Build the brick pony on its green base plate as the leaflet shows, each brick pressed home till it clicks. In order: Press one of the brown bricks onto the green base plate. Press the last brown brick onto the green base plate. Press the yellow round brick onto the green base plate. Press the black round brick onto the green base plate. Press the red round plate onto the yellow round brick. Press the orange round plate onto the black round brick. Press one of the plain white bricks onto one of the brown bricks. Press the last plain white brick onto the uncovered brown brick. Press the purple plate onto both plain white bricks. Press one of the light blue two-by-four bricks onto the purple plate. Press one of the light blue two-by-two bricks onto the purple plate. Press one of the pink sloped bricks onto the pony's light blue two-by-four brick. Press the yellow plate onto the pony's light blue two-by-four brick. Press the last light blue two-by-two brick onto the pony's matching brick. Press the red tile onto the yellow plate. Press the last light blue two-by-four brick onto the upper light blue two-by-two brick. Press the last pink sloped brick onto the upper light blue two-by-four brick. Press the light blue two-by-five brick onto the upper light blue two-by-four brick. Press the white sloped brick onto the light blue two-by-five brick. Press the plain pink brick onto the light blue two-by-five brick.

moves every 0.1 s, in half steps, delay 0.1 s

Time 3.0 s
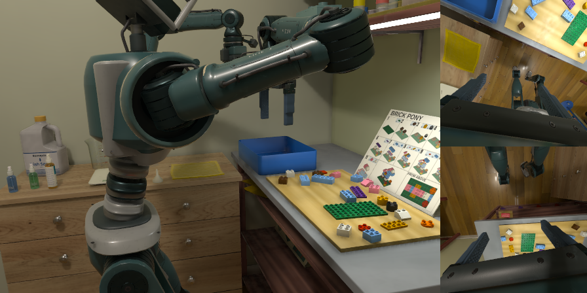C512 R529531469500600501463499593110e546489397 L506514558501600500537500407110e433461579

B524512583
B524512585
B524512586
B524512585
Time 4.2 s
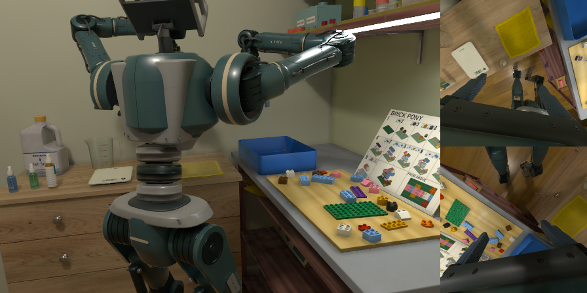C512 R518531552500600501412499548110e578489507 L444514605501600501588500453110e374461574

B512506544
B510504535
B508503527
B506502518
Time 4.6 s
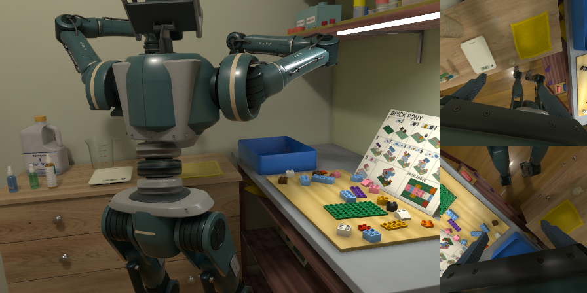C512 R509531567500600500406500534110e574489533 L428514609500600501594500466110e363461568

B503501509
hold
hold
hold
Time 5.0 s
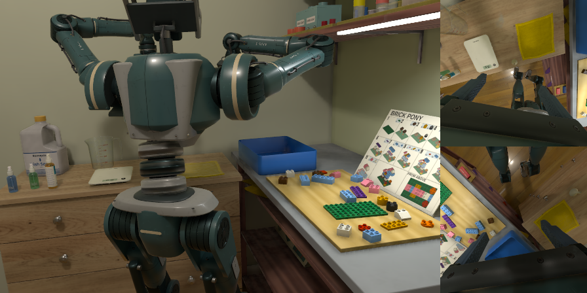C512 R507531569500600501405499532110e574489535 L425514609500600501595500468110e362461567

hold
R500502500500500500460
R504512500500506500460
R513526500500512500460
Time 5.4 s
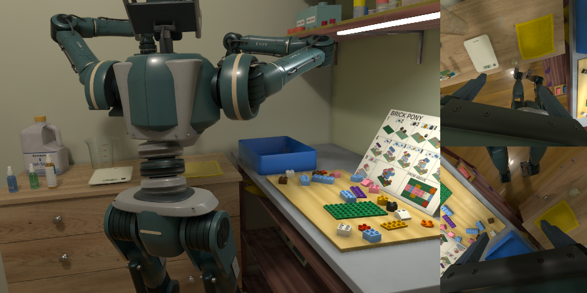C512 R508531569500600501405499532105e574489535 L425514609500600501595500468110e362461567

R527546500500526500460
R540562500500542500460
R551574499500554500463
R560580499499560498500
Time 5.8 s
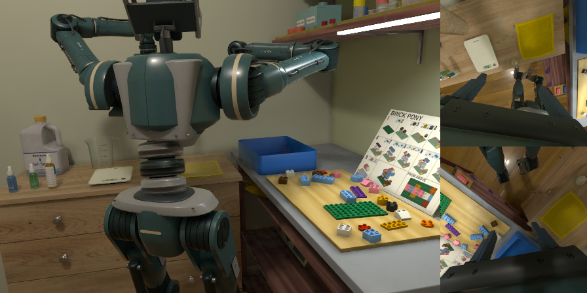C512 R513540569499600501413499549069e578494532 L425514609500600501595500468110e362461567

R563584500499564498500
R565584501500564500500e527538452
R567584500500564500500e527534448
R567582500502564499500e519532454
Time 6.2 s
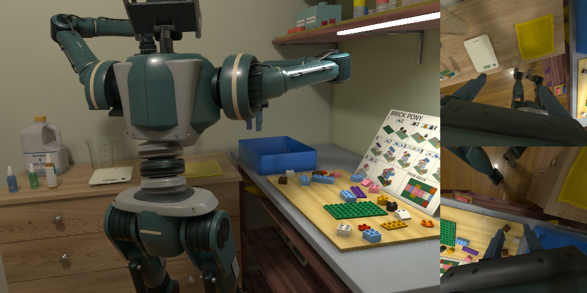C512 R526557569500600500443500582041e584502523 L425514609500600501595500468110e362461567

R565582501502562499500
R565582501500562500500
R564584499499564498500
R560584499499562498500
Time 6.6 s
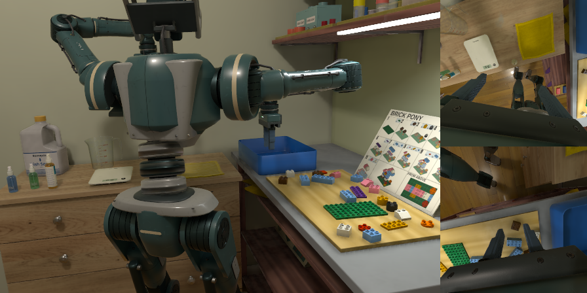C512 R541577570500600500492500600041e589512512 L425514609500600501595500468110e362461567

R552578501500556500500
R543568501502548499500
R527552500502532499500
R511536499500516500500
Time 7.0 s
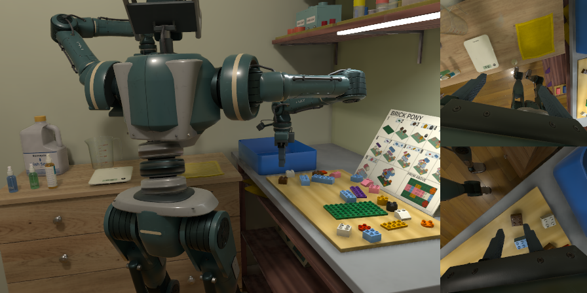C512 R551592570500600500527500596041e589516509 L425514609500600501595500468110e362461567

R503520501
R500510500
R500504500
hold
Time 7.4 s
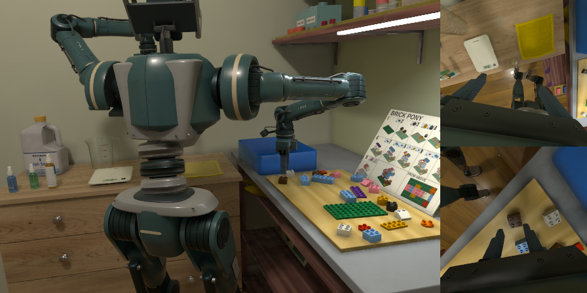C512 R552597570500600500534500594041e589518509 L425514609500600501595500468110e362461567

hold
hold
R495520507500498500500
R491538513500496500500e493508526
R494544510
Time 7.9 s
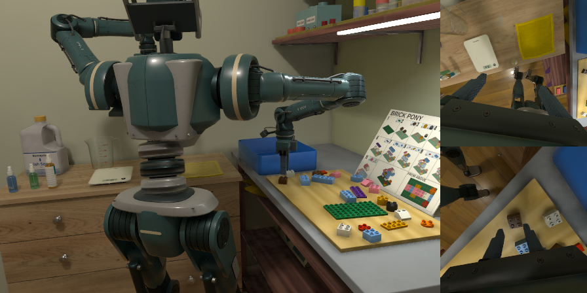C512 R552598570500600500534500594041e589519510 L425514609500600501595500468110e362461567

R497536504
R499526498
R500514500
hold
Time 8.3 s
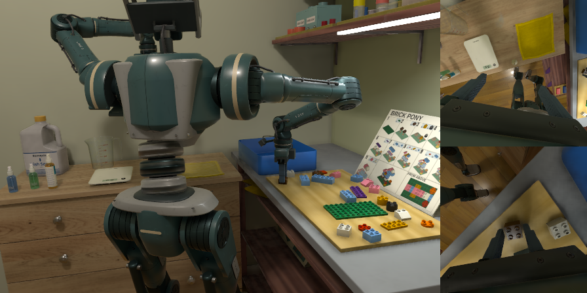C512 R551606571500600500533500595041e587521513 L425514609500600501595500468110e362460567

hold
hold
R500500500500500500460
hold
hold
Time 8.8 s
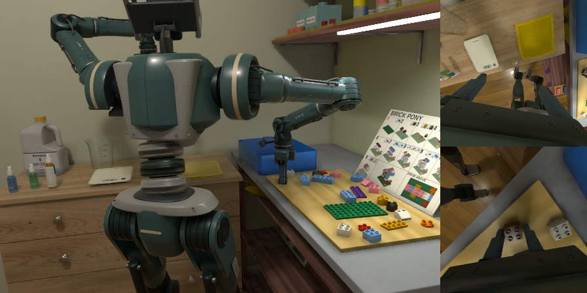C512 R551607572500600500533500595036e587521514 L425514609500600501595500468110e362461567

hold
R499490498
R499476498
R507464487500506500500
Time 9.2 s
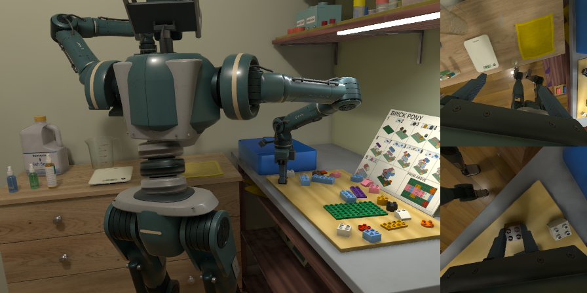C512 R551606571500600500533500595030e587521513 L425514609500600501595500468110e362461567

R520460465500518500500
R533464441500528500500
R541474421500536500500
R547486411500540500500
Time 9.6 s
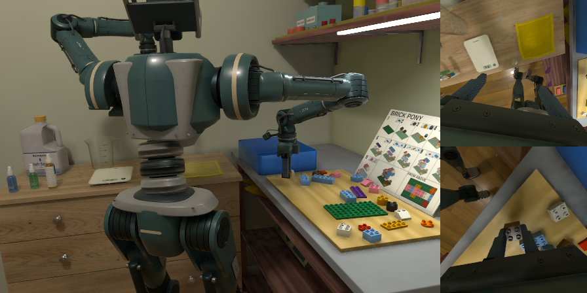C512 R555599565500600500543500590030e590518504 L425514609500600501595500468110e362461567

R547494407500542500500
R547496407499540498500
R549496406497540499500
R549498406498540501500
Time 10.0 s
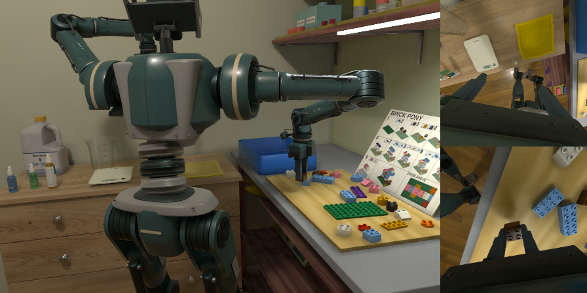C512 R565597546500600501567499574030e590515480 L425514609500600501595500468110e362461567

R547498407500540500500
R548498409500540500500e458486396
R548496409499542498500e451490404
R550498408497542499500e447490408
